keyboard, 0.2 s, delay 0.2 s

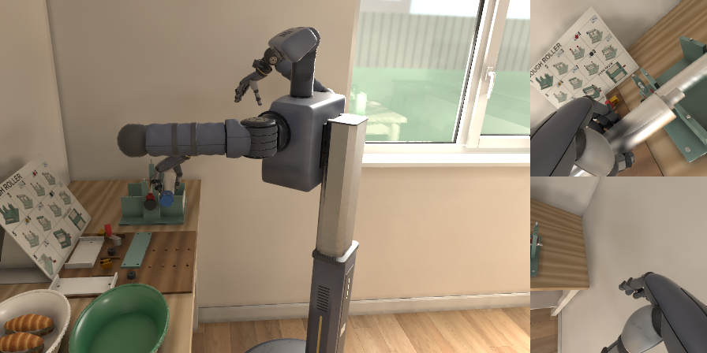R -62 314 1797, 0 100 0, -86 0 50, 96, tips 15 -12 123, 21 106 124, 4 106 125, -13 107 122, -28 104 102. L -323 555 1368, 0 100 -1, 100 0 9, 33, tips 17 -22 124, 22 -71 125, 4 -71 125, -12 -71 122, -27 -69 110. Base. Camera 731, 1 34 94, 100 -4 0

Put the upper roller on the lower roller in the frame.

L> a14 r19 w32 x15 thumb -1 0 0 ring 1 1 0 little 1 1 0
